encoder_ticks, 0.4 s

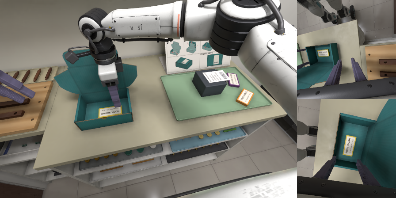R joints 100 0 -103 67 -76 82 -28, 504 39 959, 1 0 -100, 100 5 1, 74. L joints 69 53 -46 78 90 -106 23, 515 333 1013, 0 -34 -94, -1 94 -34, 34. Torso joints 381. Base. Head -12 50. Camera 145 -15 1346, 63 -13 -77, -21 -98 0
3182,2051,878,2810,1179,2980,1728,74,2830,2647,1529,2930,3075,842,2313,34,381,0,0,2048,1913,2617

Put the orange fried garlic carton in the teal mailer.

3206,2301,865,3030,1157,2975,1613,74,2829,2647,1529,2931,3075,843,2314,34,382,0,0,2048,1914,2617
